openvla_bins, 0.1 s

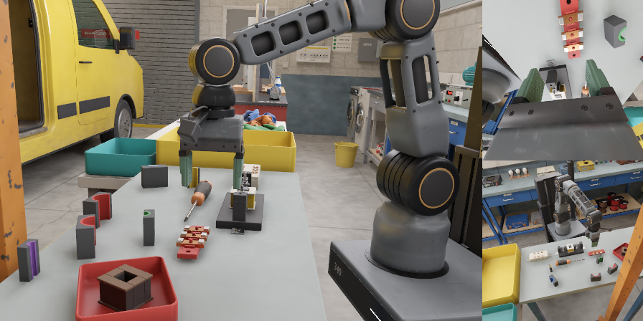R -48 29 705, -3 97 23, -100 -4 7, 72. Base. Camera 298, 4 -97 -22

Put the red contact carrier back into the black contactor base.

122 133 112 128 128 128 197 128 128 128
